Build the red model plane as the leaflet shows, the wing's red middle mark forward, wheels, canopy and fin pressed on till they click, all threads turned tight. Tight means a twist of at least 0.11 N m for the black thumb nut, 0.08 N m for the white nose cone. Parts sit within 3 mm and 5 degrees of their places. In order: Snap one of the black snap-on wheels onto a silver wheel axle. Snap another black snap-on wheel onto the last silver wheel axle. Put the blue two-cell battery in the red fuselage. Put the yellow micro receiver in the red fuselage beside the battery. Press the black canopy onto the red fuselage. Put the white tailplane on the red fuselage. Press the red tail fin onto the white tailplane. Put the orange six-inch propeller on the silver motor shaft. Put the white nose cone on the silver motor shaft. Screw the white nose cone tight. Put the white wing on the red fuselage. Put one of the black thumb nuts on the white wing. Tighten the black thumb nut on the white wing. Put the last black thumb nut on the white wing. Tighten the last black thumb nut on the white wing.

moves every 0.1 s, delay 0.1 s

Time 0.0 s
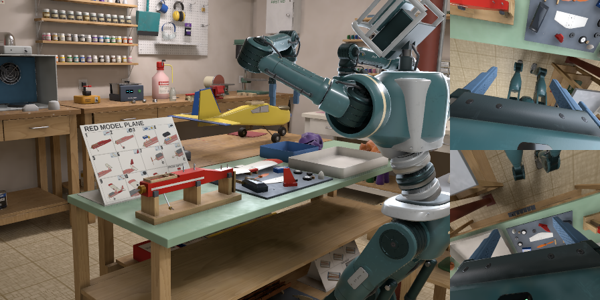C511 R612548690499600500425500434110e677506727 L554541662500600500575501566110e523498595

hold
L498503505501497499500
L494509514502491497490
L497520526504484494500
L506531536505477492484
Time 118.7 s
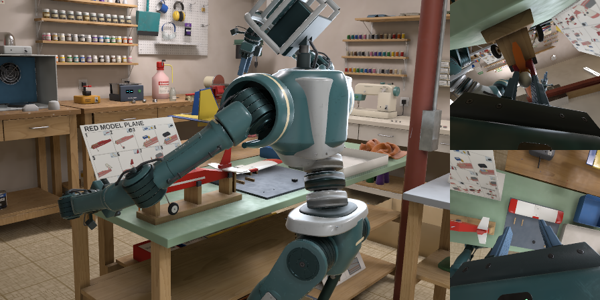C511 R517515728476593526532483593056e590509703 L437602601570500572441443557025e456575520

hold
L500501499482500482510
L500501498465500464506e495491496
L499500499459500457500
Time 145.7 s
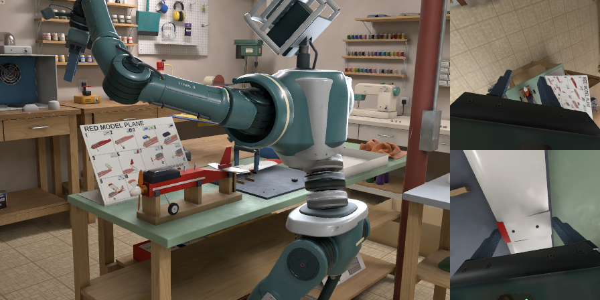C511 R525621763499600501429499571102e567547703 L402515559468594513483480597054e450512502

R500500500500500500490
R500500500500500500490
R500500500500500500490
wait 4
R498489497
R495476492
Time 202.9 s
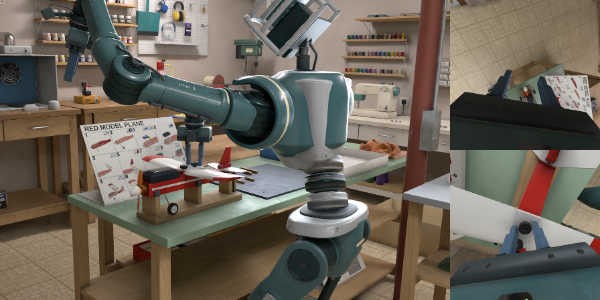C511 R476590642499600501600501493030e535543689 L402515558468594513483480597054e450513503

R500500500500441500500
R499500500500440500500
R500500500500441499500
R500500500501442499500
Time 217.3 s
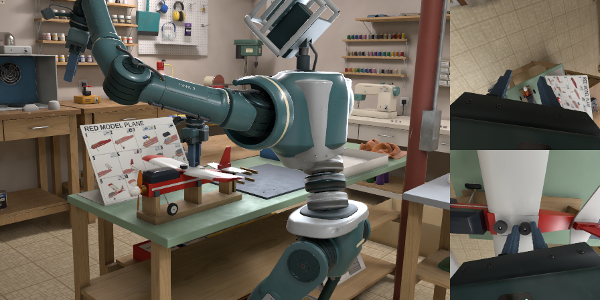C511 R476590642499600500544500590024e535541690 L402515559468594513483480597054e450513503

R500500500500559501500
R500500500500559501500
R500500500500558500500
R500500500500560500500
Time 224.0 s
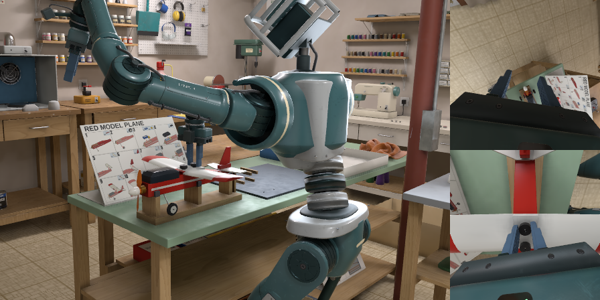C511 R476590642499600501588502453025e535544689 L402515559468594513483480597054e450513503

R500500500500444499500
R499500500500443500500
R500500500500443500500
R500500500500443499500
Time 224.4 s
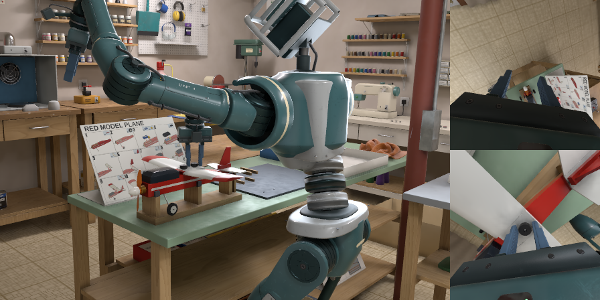C511 R476590642498600501594501535030e535542689 L402515558468594513483480597054e450513503

R500500500500442499500
R500500500500451500491
R500500500500491500500
R500500500500535501500
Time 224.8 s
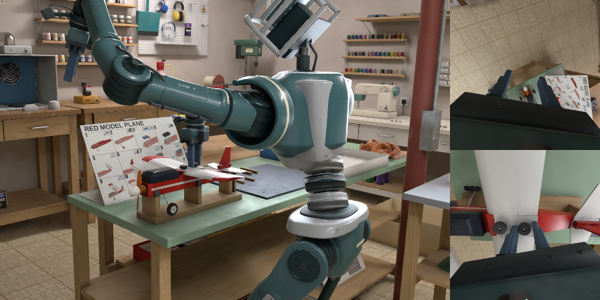C511 R476590642499600500547500588025e535541690 L402515558468594513483480597054e450513503

R500500500500554501500e500500500
R500500500500557500500
R500500500500558500495
R500500500500559501500
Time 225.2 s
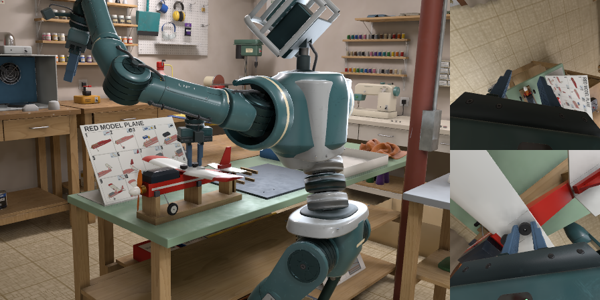C511 R476590642499600501595501530025e535541689 L402515558468594513483480597054e450513503

R500500500500559501500
R500500500499555501500
R499500500499533501500
R499500500500512501500
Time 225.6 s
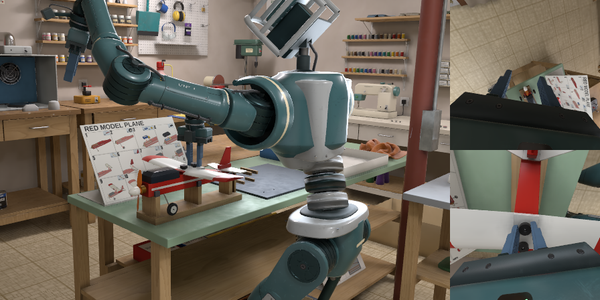C511 R476590642499600501588501452024e535543689 L402515558468594513483480597054e450513503

hold
hold
R499500500500500500510
R499500500500500500507
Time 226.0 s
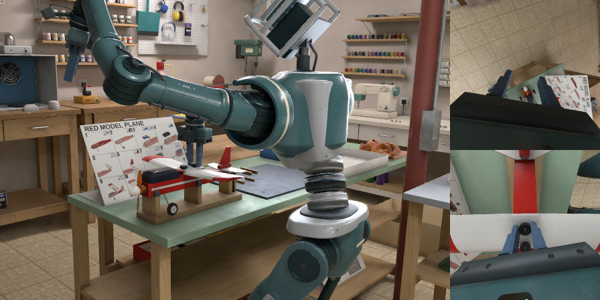C511 R476590642499600501586502448024e535544689 L402515559467594513483480597054e450513503

R500500500
hold
hold
hold
R501488500
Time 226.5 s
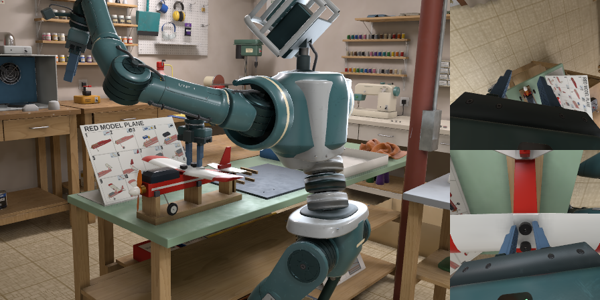C511 R476590642499600501586502448031e535544689 L402515558468594513483480597054e450513503

R502476498500500500505
R507471494
R512471490500500500517
R514473491e502479503
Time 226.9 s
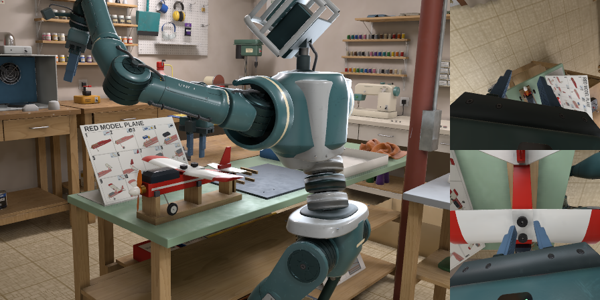C511 R477582640499600501586502448036e535540689 L402515558468594513483480597054e450513503

R513474492500500500519e502472503 Le500499500
R510476493e503472502
R510475493500500499518e504469501
R512475492e510451500
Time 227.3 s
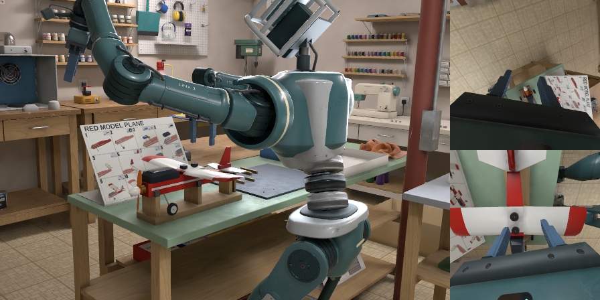C511 R483571637498600501586502448064e536529690 L402516558468594513483480597054e450513503

R515479491e515442497
R514481491e515449494
R511484491499500500500e512461492
R506490494e507479495
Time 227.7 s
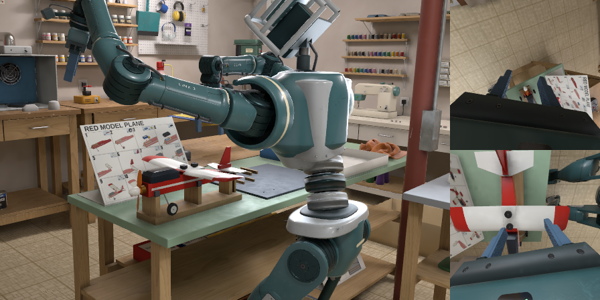C511 R489560633499600502585502448077e541507689 L402515558467594513483480597054e450513503

hold
hold
hold
hold
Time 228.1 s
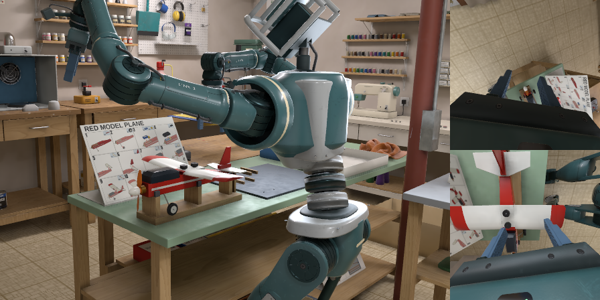C511 R490558632499600501585502448077e542502687 L402515559468594513483480597054e450513503

hold
hold
hold
hold
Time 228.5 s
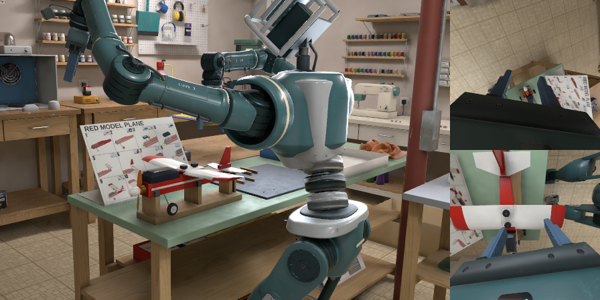C511 R490558632499600501585502448077e542502687 L402515558468594513483480597054e450513503

hold
hold
hold
hold
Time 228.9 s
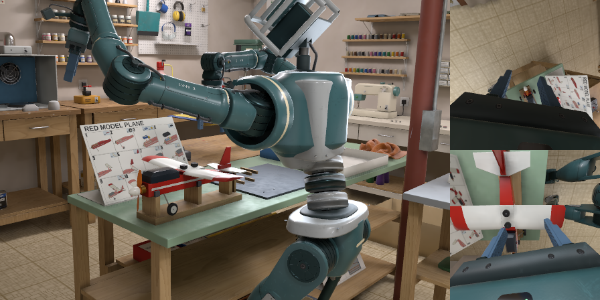C511 R490558632499600501585502448077e542502687 L402515558468594513483480597054e450513503

done
